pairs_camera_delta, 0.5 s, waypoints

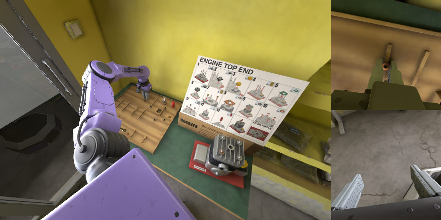R 83 944 516, -61 79 8, -68 -57 47, 94. L -145 -99 920, 0 64 77, 88 36 -30, 15. Base. Head 48 50. Camera 1489, 0 -64 -77

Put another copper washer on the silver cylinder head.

R: position x=+0 y=+0 z=+0 | L: position x=+79 y=+62 z=-149 rotation rx=+0.2 ry=+0.9 rz=+0.6 grip=-3 | base forward=+0 left=+0 turn_left=+0.0
